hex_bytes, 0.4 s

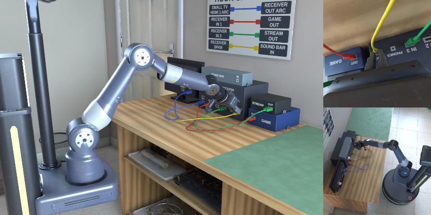R 339 427 1437, 62 65 44, -58 0 81, 11. Base. Camera 478, 0 27 96, 100 1 0

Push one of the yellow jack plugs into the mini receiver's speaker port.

800800800800800800C927FB7FF7FF
